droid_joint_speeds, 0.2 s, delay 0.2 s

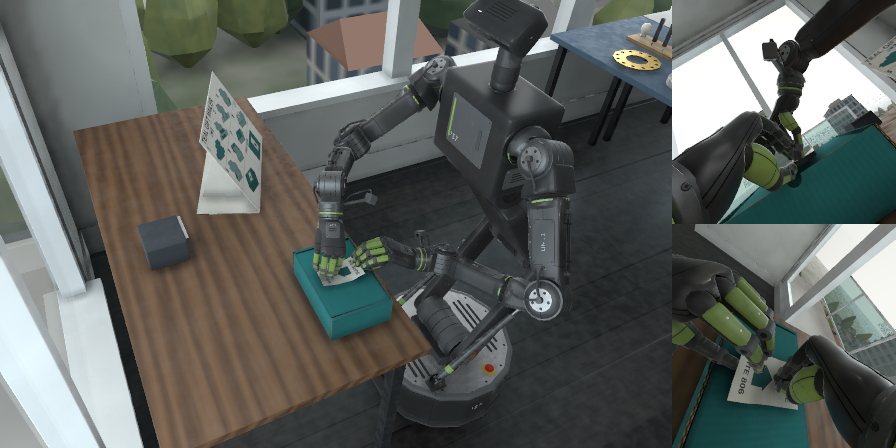R joints 53 10 -58 83 55 -63 -16, 507 89 94, 11 6 -99, 33 94 9, 0, tips 14 38 124, 21 47 124, 4 49 125, -12 51 122, -27 53 109. L joints 20 45 -76 115 -81 -61 111, 436 95 108, 88 -22 -42, -40 12 -91, 26, tips 15 -24 123, 21 -66 126, 4 -65 125, -12 -65 122, -28 -68 109. Torso joints 442. Base. Camera 940 977 1134, -33 -67 -66, -91 41 3

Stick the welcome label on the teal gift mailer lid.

[0.00, 0.00, 0.00, 0.00, 0.00, 0.00, 0.00, 1.00, 0.000, 0.000, 0.000, 0.000, 0.000, 0.000, 0.000, 0.000, 0.000, 0.000, 0.000, 0.000, 0.000, 0.000, 0.000, -0.10, 0.06, -0.03, 0.12, -0.08, -0.07, -0.03, 0.68, 0.000, 0.000, 0.000, 0.000, 0.000, 0.000, 0.000, 0.000, 0.000, 0.000, 0.000, 0.000, 0.000, 0.000, 0.000, 0.000, 0.000, 0.000, 0.00]
